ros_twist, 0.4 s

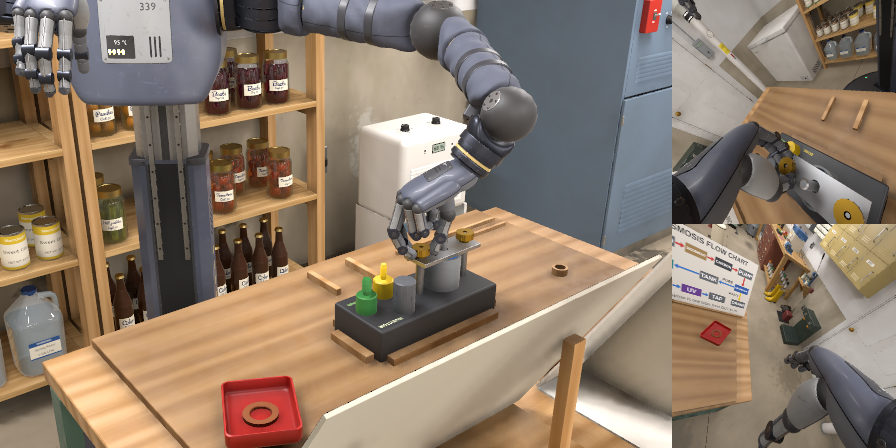R 507 -5 1224, 0 0 -100, 100 0 0, 96, tips 15 -12 123, 21 106 124, 4 106 125, -13 107 122, -28 104 102. L 518 458 977, 0 0 -100, -7 100 0, 18, tips 15 -30 124, 24 -63 125, 6 -63 125, -10 -43 56, -22 -41 51. Base. Camera 1510 294 1445, -92 4 -40, 4 100 0

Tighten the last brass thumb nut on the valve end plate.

right_twist: {linear: {x: 0.000, y: 0.000, z: 0.000}, angular: {x: 0.00, y: 0.00, z: 0.00}}
right_gripper: {position: 0.096}
right_thumb: {thumb_x: 0.000, thumb_y: 0.000, thumb_z: 0.000}
right_index: {index_x: 0.000, index_y: 0.000, index_z: 0.000}
right_middle: {middle_x: 0.000, middle_y: 0.000, middle_z: 0.000}
right_ring: {ring_x: 0.000, ring_y: 0.000, ring_z: 0.000}
right_little: {little_x: 0.000, little_y: 0.000, little_z: 0.000}
left_twist: {linear: {x: -0.001, y: -0.002, z: -0.001}, angular: {x: -0.03, y: 0.01, z: -0.97}}
left_gripper: {position: 0.003}
left_thumb: {thumb_x: 0.000, thumb_y: 0.000, thumb_z: 0.000}
left_index: {index_x: 0.000, index_y: 0.000, index_z: 0.000}
left_middle: {middle_x: 0.000, middle_y: 0.000, middle_z: 0.000}
left_ring: {ring_x: 0.000, ring_y: 0.000, ring_z: 0.000}
left_little: {little_x: 0.000, little_y: 0.000, little_z: 0.000}
cmd_vel: {linear: {x: 0.000, y: 0.000}, angular: {z: 0.000}}
